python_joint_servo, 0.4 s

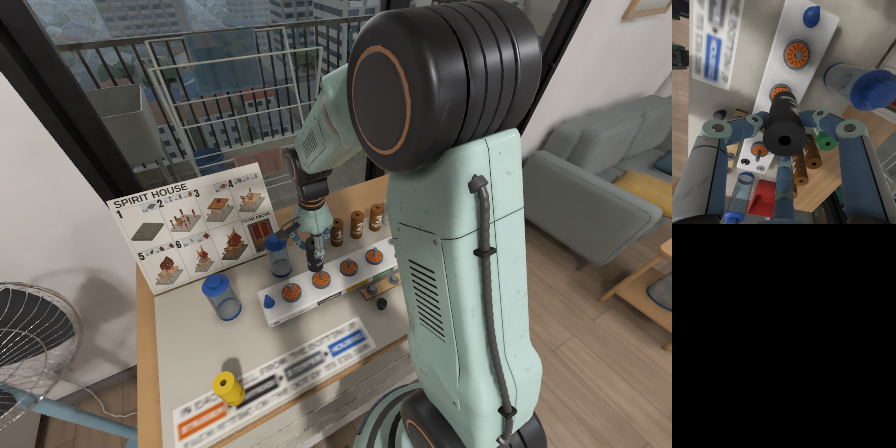R joints 10 17 112 2 45 7, 430 -73 209, 1 1 -100, 95 -32 0, 36, tips 0 -25 147, 24 14 146, -21 13 146. Torso joints 305. Base. Camera 34 160 749, 56 -43 -71, -61 -79 0
arm.servo_j([0.174, 0.288, 1.962, 0.038, 0.789, 0.129])
arm.gripper.move(0.036)
arm.move_thumb(0.000, -0.025, 0.147)
arm.move_index(0.024, 0.014, 0.146)
arm.move_middle(-0.021, 0.013, 0.146)
torso.move(0.305)
base.move(0.000, 0.000, 0.000)

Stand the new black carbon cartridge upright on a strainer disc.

arm.servo_j([0.198, 0.307, 1.983, 0.034, 0.749, 0.106])
arm.gripper.move(0.021)
arm.move_thumb(0.000, -0.008, 0.140)
arm.move_index(0.006, 0.000, 0.137)
arm.move_middle(-0.005, 0.000, 0.138)
